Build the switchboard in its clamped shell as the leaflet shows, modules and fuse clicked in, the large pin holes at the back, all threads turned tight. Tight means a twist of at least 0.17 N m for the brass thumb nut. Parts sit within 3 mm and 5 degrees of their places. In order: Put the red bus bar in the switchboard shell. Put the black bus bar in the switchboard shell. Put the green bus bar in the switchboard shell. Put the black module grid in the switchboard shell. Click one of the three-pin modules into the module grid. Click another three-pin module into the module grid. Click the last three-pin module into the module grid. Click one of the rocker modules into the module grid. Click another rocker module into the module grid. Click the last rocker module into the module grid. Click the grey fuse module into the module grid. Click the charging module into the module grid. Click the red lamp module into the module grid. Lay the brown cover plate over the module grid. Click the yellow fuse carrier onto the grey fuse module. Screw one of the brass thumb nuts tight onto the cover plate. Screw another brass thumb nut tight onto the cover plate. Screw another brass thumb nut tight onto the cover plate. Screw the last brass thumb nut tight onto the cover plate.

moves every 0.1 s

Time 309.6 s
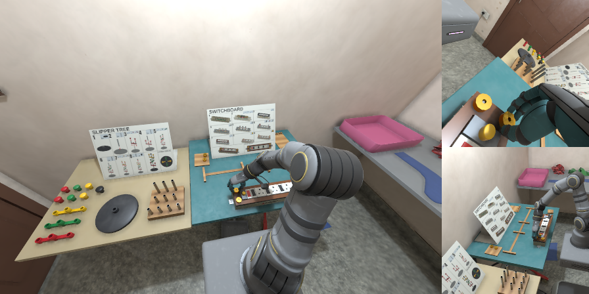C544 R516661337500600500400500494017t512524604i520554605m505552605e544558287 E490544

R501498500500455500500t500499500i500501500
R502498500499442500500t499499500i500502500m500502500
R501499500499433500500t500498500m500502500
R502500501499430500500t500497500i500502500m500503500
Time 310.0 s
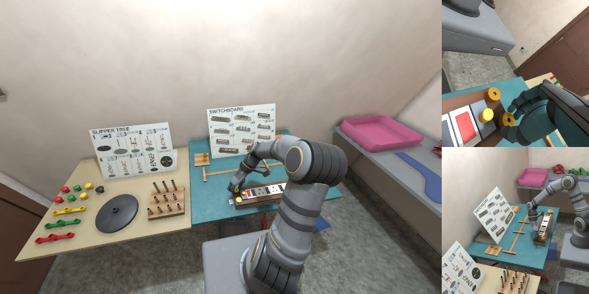C544 R516660336500600500421500438022t512522605i520557605m505555605e545564296 E490544

R501500501500430500500t500497500i500502500m500503500
R501500501500432500500t500504500i500498500m501497500
R500500501500441500500t501506500i500495500m501495500
R500501500500453500500m501500500
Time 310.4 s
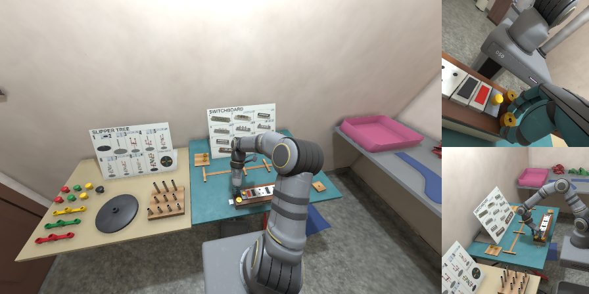C544 R517661336500600499490499401021t512523605i520556605m505556606e542569305 E490544

R500501501500471500500t500503500i500497500
R501501501500488500500t500506498i500498499m500496498
R501501500500509500500t500512496i499495498m499491497
R500500500500526500500
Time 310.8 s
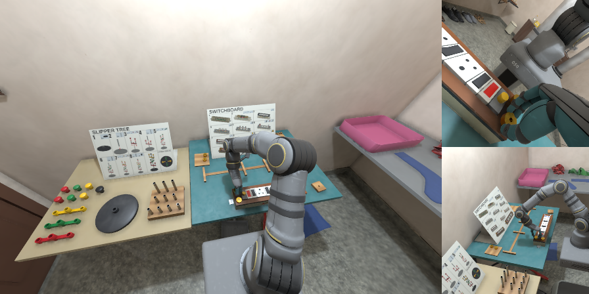C544 R517661337500600499511499401018t513525604i520555605m506556605e540570306 E490544

R500500500500545499500
R500500500500559499500m500493498
R500500500500567500500
R500500501500570500500
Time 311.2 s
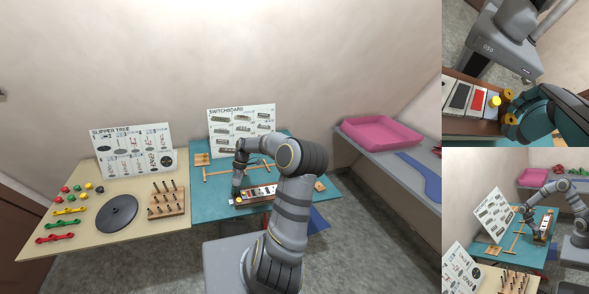C544 R517661336501600500452500412018t513525604i520554605m505555605e544567302 E490544

R500499501500571500500
R500499502500569500500
R500500502500561500500t500512497i499495499
R500500502500549500500t500514496i499494499m499492497
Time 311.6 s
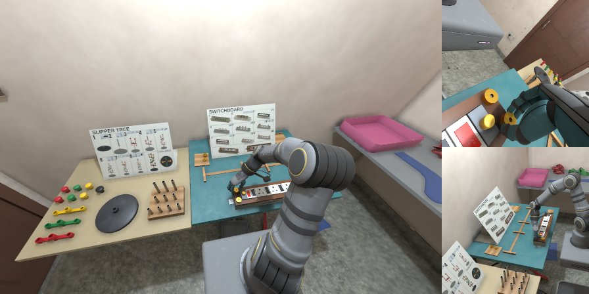C544 R516661336500600499404500474018t514525604i520554605m506555605e545560291 E490544

R500500502500530500500t500516495i499493498m499491497
R500499502500512500500t499512497i499495499m500493498
R500499502500491500500t500504499i500499499m500498499
R500498502500473501500t500499500i500501500m500501500
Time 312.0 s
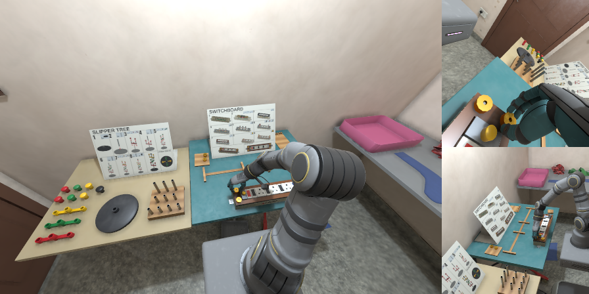C544 R517661336500600499400500497018t514524604i520554605m506555606e544558287 E490544

R500498502500454501500t500499500i500502500m500502500
R500499501500440501500t499498500i500502500m500502500
R500500500500431500500t499498500i500502500m500503500
R501500500500429500500t499497500i500502500
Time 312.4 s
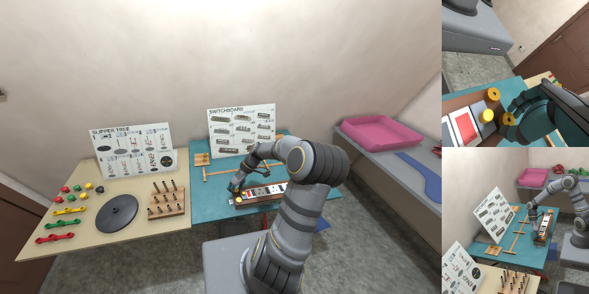C544 R516661336500600499420499440023t514522605i520557605m506557606e546564296 E490544

R501500501500429500500m500502500
R501500501500430500500t499504500i500497500m500496500
R500500501500438500500t499506500i500495500m500494500
R500501501500450500500i500495500
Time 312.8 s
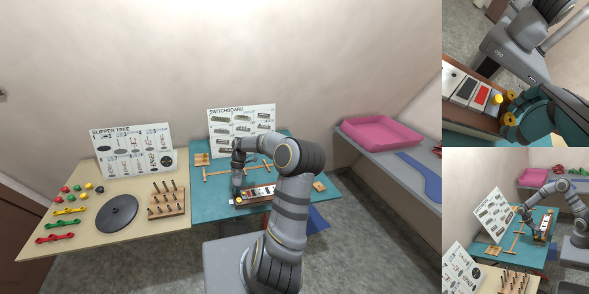C544 R517661336499600500488500401021t513523605i520556605m505556606e542569304 E490544

R500501501500469499500t500502500i500494500m500500499
R501501501500487499500t500505498i499497499m500496498
R501501500500508499500t501512496i499495498m500493497
R501500500500526500500t501517494i498493497m499490496
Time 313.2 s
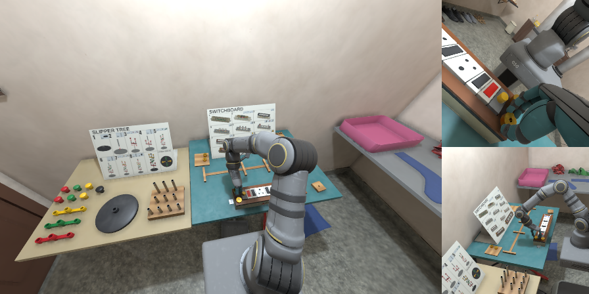C544 R517661337500600500511500401018t513525604i520554605m506556605e540570306 E490544

R500500500500545500500t500511497i499495498m500493497
R500500500500558500500i499496499m500493498e511491486
R500500500500567500500
R500499501500570500500
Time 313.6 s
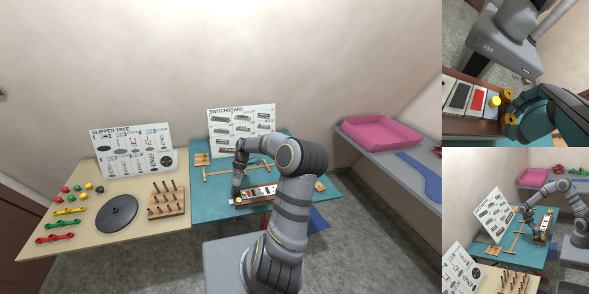C544 R517661336500600500453500412017t513525604i520554605m506555605e544567301 E490544

R500500501500571500500
R500500502500569500500t501512496i499495498
R500500502500560500500t501514496i499494498m499492497
R500500502500548500500t501516495i499493498m499491497
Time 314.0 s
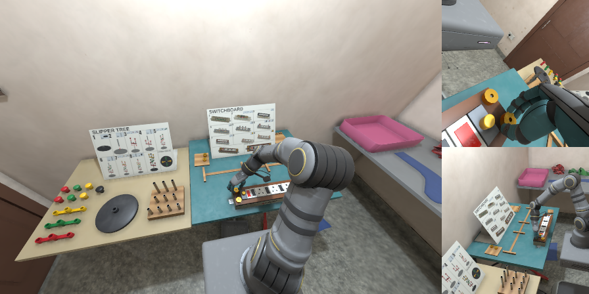C544 R516661337501600499404500474017t514525604i520554605m506555605e545560291 E490544

R500500502500530500500t500515495
hold
hold
hold
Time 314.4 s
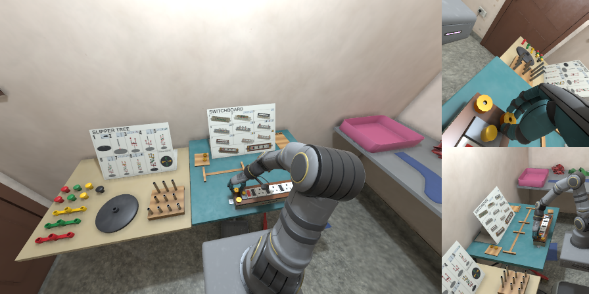C544 R517661336500600499400500500017t514525604i521554605m506555606e544558286 E490544

hold
R500499502500487501500t500508498i499497499m500496498
R500498502500473501500t500499500i500499500m500499500
R500498502500454501500i500501500m500501500
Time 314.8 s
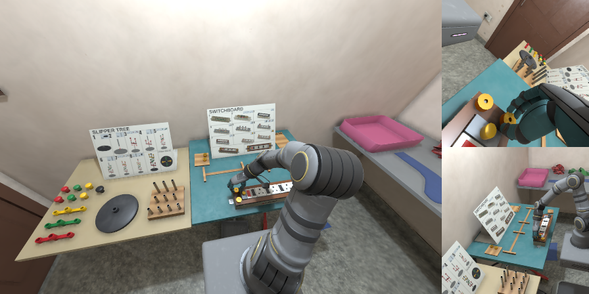C544 R517661337500600499401500489018t515525604i521555605m506555606e545559288 E490544

R500498501500440500500t499498500i500501500m500502500
R500499501500431500500t499499500i500502500m500503500
R501500500500428500500t499498500i500502500m500503500
R501500501500428500500i500502500m500503500
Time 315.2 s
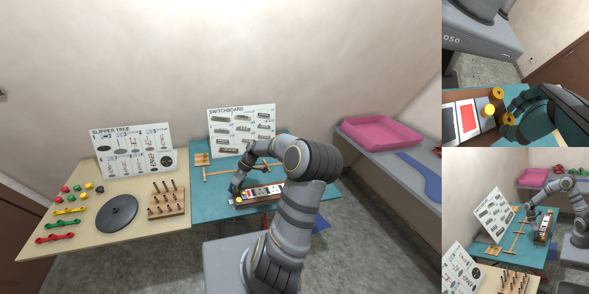C544 R516660336500600500433500426023t515522604i521557605m506558606e545565299 E490544

R501500501500430500500t498503500i499497500m500496500
R500500501499439500500t498505500i499494500m500494500
R500501501499451500500
R500501501500469500500t500501500i499499500m500498499
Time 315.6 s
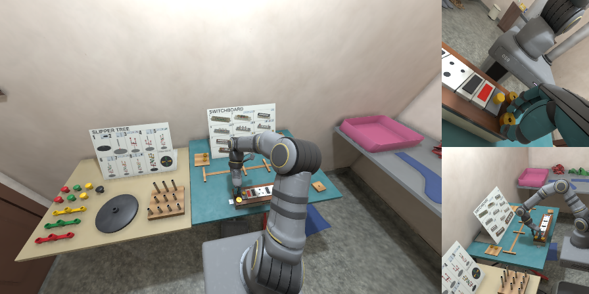C544 R517661336499600499500499400019t513524605i520555606m506556606e541569305 E490544

R501501501500487499500t500506498i499497499m500496498
R501501501500507499500t501512496i499494498m500493497
R501500501500525499500
R501500500500544500500t500510497
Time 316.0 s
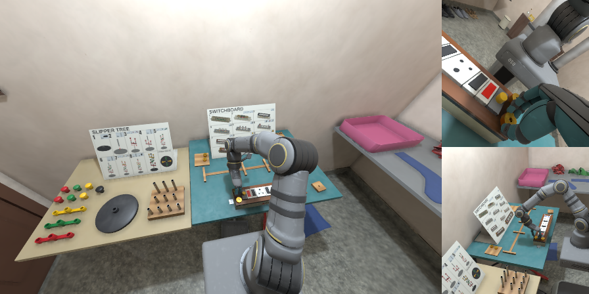C544 R517661337500600499501499400017t513525604i520554605m506556606e541570306 E490544

R500500500500558500500t500511497i499494498m499492497
R500500500500567500500t501513496i499493498
R500500501500570500500t501515495m499491496
R500499501500571500500t501513496i499495498m500493497
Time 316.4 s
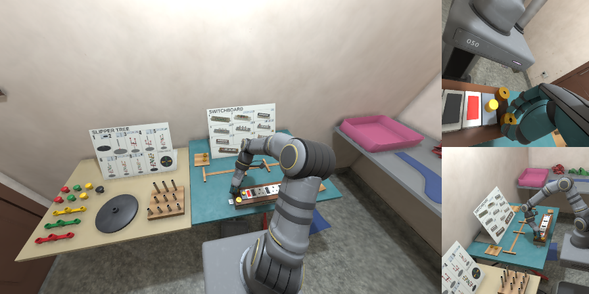C544 R516661336500600499435500424017t513525604i520554605m505555605e545566299 E490544

R500499501500569500500t500511497m500494498
R500499502500560500500t500513496m500493497
R500500502500548500500t500514495i499494498
R500500502500530500500t500515495i499493498m499492497
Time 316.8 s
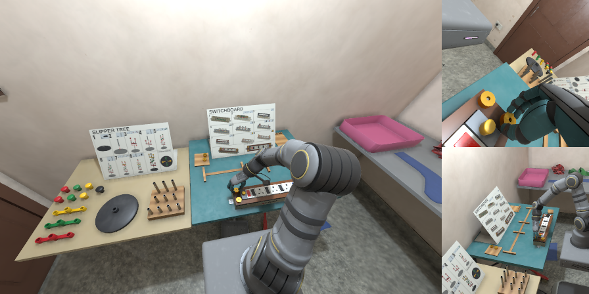C544 R516661337500600499401500488017t514525604i520554605m506555605e545559288 E490544

R501499502500512500500t500512497i499495499m499494498
R500498502500491500500t500504499i499498499m500498499
R500498502500474500500t500499500i500501500m501500500
R500498502500455501500t500498500i500501500m500501500
